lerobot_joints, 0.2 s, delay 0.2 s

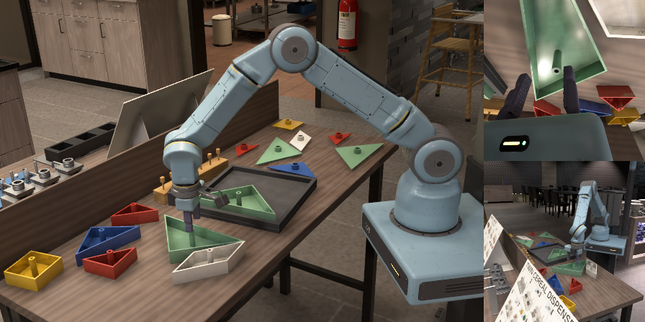R joints 11 46 10 91 -24 50 11, 626 -41 868, 1 0 -100, 33 94 0, 51. Torso joints 506. Base. Camera 615 1082 1530, -10 -91 -41, -99 13 -4
{"j1.pos": 10.5, "j2.pos": 46.3, "j3.pos": 10.1, "j4.pos": 91.5, "j5.pos": -24.2, "j6.pos": 49.8, "j7.pos": 11.0, "grip.pos": 70, "t1.pos": 506.1, "forward.pos": 0.0, "left.pos": 0.0, "turn_left.pos": 0.0}

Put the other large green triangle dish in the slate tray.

{"j1.pos": 11.0, "j2.pos": 46.7, "j3.pos": 10.3, "j4.pos": 91.5, "j5.pos": -24.0, "j6.pos": 49.3, "j7.pos": 10.8, "grip.pos": 70, "t1.pos": 506.0, "forward.pos": 0.0, "left.pos": -0.2, "turn_left.pos": 0.0}
